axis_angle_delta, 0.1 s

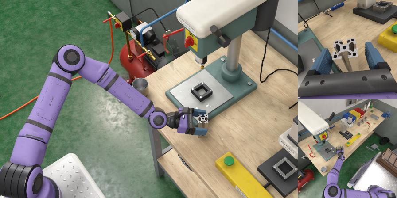R 113 -777 972, -57 -79 -25, -81 58 1, 76. Camera -591 -168 2462, 51 -28 -81, -57 -82 -9

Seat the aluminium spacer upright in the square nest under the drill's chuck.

position: -0.5 -0.6 -0.5; rotation: -0.17 -0.88 0.44 0.1
